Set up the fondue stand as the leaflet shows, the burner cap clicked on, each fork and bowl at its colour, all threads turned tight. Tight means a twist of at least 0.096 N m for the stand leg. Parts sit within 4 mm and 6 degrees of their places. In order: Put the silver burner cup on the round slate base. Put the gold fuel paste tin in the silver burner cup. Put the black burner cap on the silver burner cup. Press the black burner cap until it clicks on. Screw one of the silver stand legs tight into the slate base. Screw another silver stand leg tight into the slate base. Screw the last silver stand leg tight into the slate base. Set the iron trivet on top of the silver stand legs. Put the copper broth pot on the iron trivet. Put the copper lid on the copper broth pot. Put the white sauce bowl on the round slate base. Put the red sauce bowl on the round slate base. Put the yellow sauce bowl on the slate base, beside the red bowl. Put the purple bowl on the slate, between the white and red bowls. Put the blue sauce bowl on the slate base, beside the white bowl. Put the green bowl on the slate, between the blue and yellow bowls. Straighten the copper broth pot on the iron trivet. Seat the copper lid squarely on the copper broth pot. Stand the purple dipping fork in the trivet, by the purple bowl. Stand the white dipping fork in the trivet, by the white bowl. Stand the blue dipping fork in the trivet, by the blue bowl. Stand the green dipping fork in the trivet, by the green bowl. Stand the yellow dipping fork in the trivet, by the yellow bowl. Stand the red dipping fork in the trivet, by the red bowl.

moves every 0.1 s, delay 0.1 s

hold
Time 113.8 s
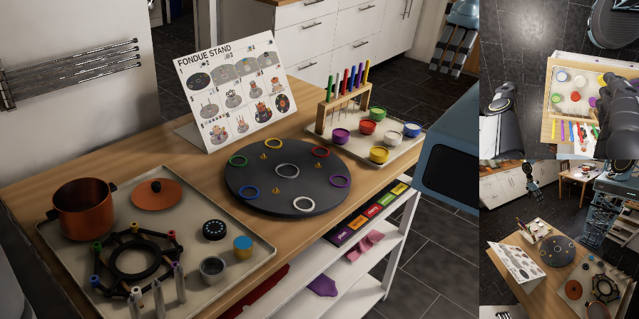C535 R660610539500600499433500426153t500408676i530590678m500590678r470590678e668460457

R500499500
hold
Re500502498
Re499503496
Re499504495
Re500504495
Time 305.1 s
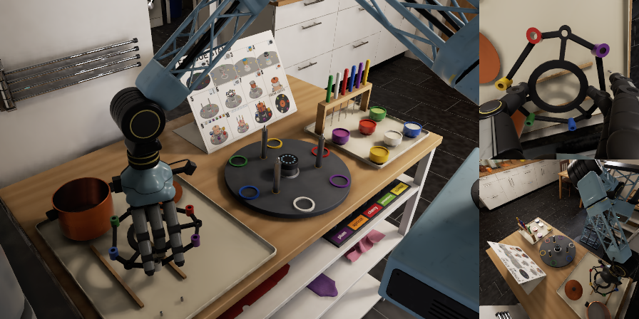C535 R462655418500600498535498406107t500432676i530599675m500562679r470605671e547513458

R549477526r500492504e549472511
R548479528i500497501m500469497e550475510
R548481531t500529499m500457494e551477508
R547482533500501500500t500533499i500498501m500453493r500494503e551479506
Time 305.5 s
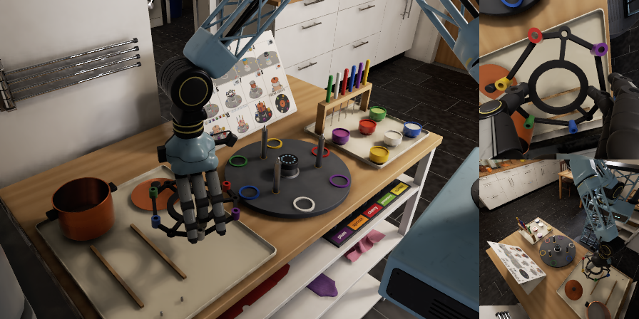C535 R483645429500600498535498406107t500432676i530597675m500562679r470601673e569502462

R546483535t500534498m500452492e551482504
R544484537e551486504
R541486539e549490503
R540487542e547492502
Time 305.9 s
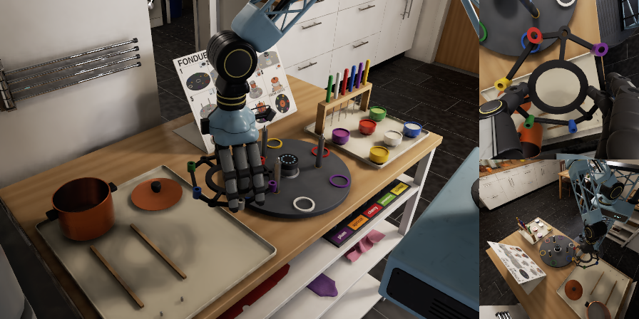C535 R503639445500600498535498406106t500432676i530595676m500562679r470601674e592495463

R538488544e546494501
R537489546e543497500
R535491547e540500501
R533492548501501499500e537503502
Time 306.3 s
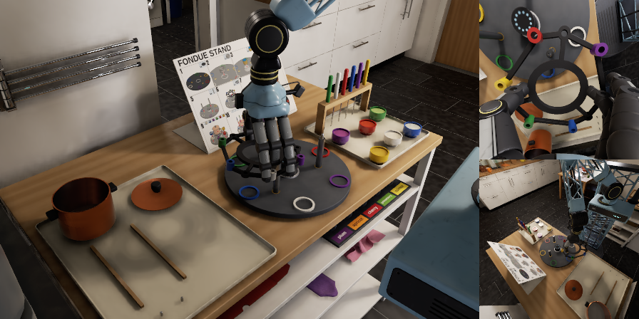C535 R520634464500600497535497406106t500432676i530595676m500562679r470601674e612493464

R532496549
R530499548501501500500
R525504541
R519508532
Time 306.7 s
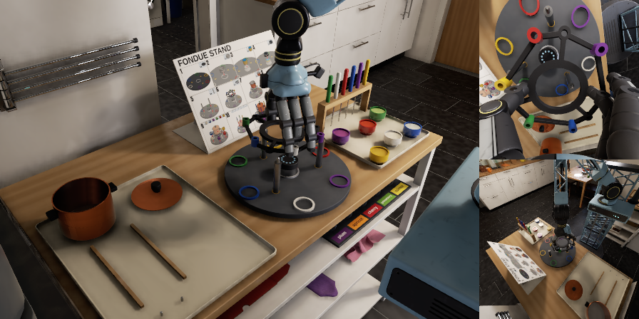C535 R534633485501600497534497406106t500432676i530595676m500562679r470601674e625497466

R510513518
R503514506
R499510500e497507505
R499505499
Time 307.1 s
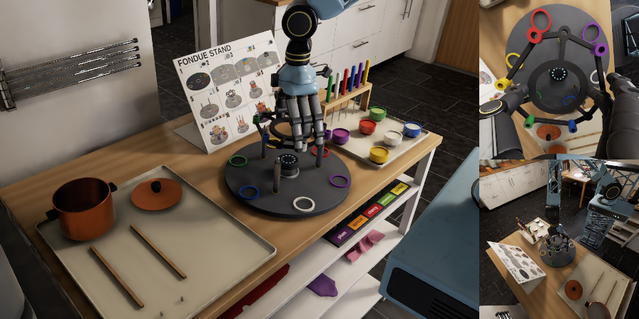C535 R538639491501600497534497406106t500432676i530595676m500562679r470601674e626501468

hold
R500499499
R500499499
hold
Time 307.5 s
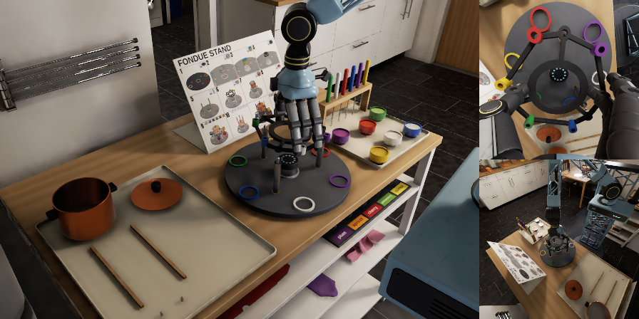C535 R538640491501600498534498406106t500432676i530595676m500562679r470601674e626501469

hold
hold
R501505498500501497500
R501511498501501495500
R499510498501500496500
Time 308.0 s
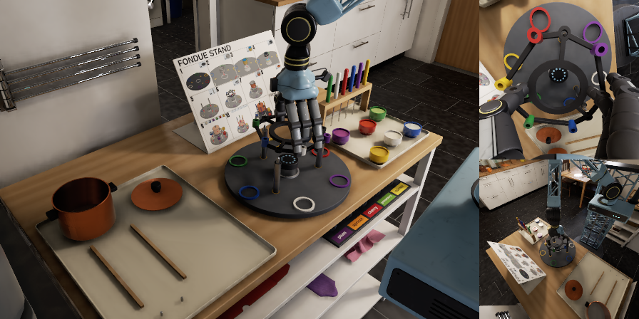C535 R538642491504600498533497405106t500432676i530595676m500562679r470601674e623502470

R500505499
R501505500
R500509500
R500509500
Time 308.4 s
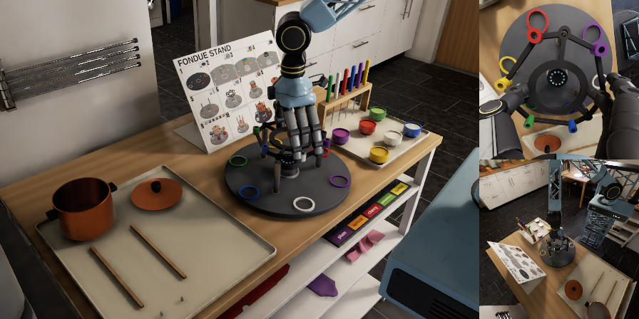C535 R538645491506600499533497406106t500432676i530595676m500562679r470600674e620504471

R500505500
R500501499
hold
hold
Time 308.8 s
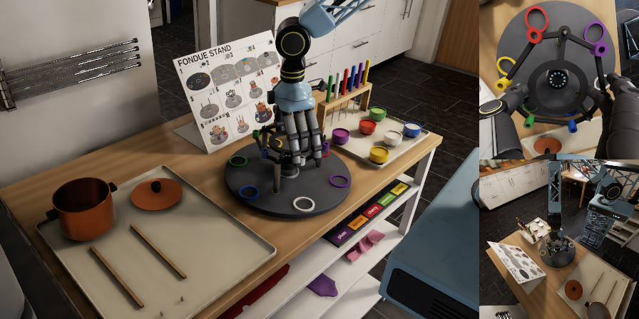C535 R538648490506600499533497406107t500432676i530595676m500562678r470601674e620504472

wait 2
R500502500t500517501m500475499r500497501
Rt500500501m500500501r500500501
Rt500499500m500501500r500499500
Rr500499500
R501501500500499500500t500499500r500500499
R501498500m500501500r500499501
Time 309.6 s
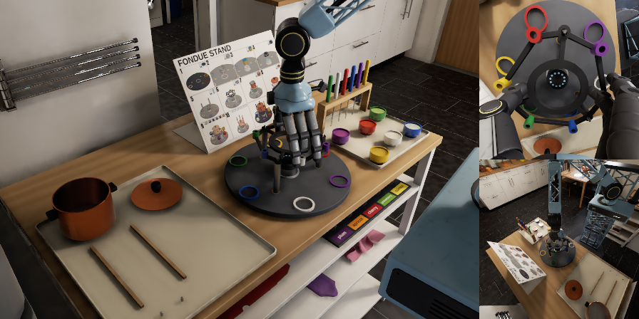C535 R538648490506600499533497406111t500430676i530595676m500564678r470601673e620505472

R501489500500500500500t500498500m500502500r500499501
R501479500
R501477500500500500500m500501500e508490492
R500481501i500504498m500501500r500502499
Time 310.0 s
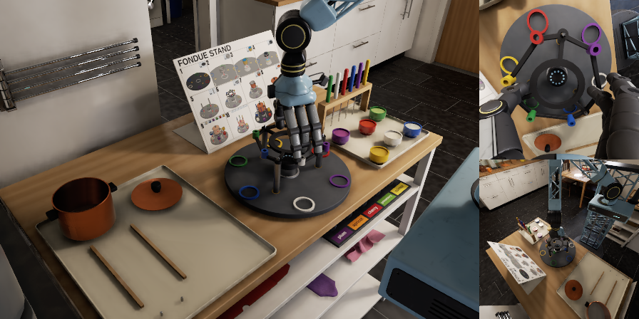C535 R538641490506600499532497405114t500428676i530595676m500566679r470601674e622501469

R499488501t500499500i500515492m500505500r500513492
R499493500t500498500i500517491r500516490
Ri500516490m500505499r500516489
Rt500499500i500516489r500513490
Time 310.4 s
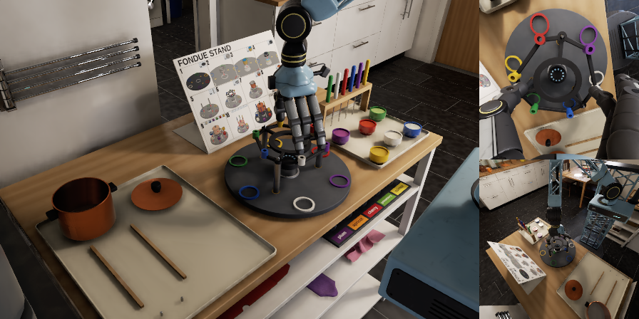C535 R538637490506600499532497405120t500427676i530611668m500570679r470615665e623499467

Ri500512490r500509493
Ri500509493r500506495
hold
Ri500502498
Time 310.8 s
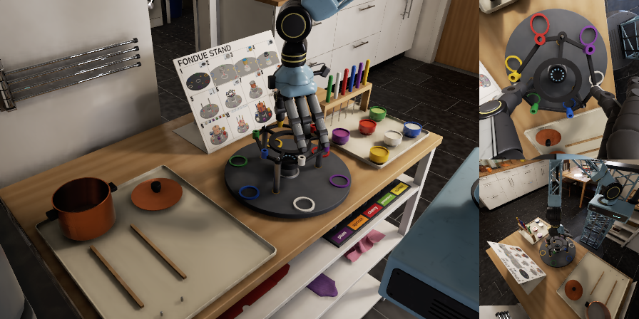C535 R538637491506600498532497405122t500426676i530624657m500571678r470623659e623499467

R499498500t500499500m500501500r500503497
R494492497t500495500m500505500
R486485494500499500500t500491500i500501499m500508500
R471484488500497500500t500489500m500511500
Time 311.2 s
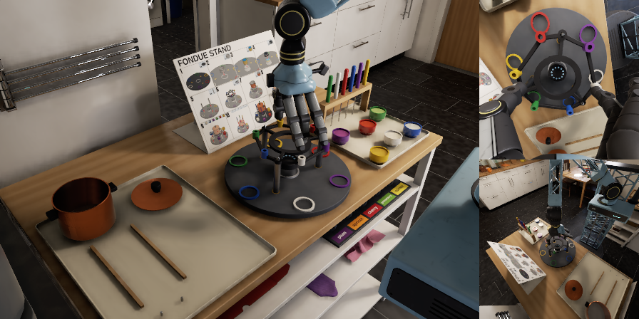C535 R535634489506600499533497406130t500423676i530624657m500575678r470622659e621497466

R457487482500495500500t500494501m500510500
R448491478500495501500t500494500e466505505
R446493477500495501500t500496500e464509507
R447495478500494501500
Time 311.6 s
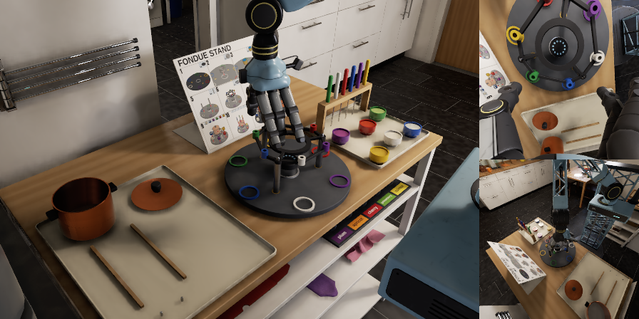C535 R514629481505600499540497408148t500414676i530625657m500586678r470622659e607499468

R446496478500494501500
R445498477500494501500
R446499477500495501500e457514502
R446500477500495501500e458516501
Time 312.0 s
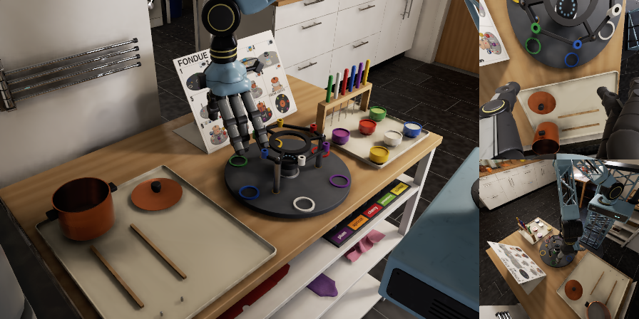C535 R490628472505600499548497412150t500412676i530625657m500586678r470622659e588504469

R446501477500494501500e457517499
R446501477500494501500
R446503477500495502500
R446503478500495502500
